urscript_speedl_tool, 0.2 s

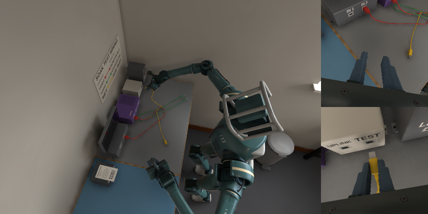R -55 1220 981, -56 82 12, 20 0 98, 14. L -10 1080 346, -35 68 64, 88 0 47, 26. Base. Camera 1271, 3 84 55, 100 -4 0

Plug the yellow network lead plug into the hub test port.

speedl(in_tool([0.042, -0.005, 0.029, 0.00, 0.00, 0.00]), a=5) # right
rq_move(255) # right
speedl(in_tool([0.000, 0.000, 0.000, 0.00, 0.00, 0.00]), a=5) # left
rq_move(195) # left
set_base([0.000, 0.000, 0.00])
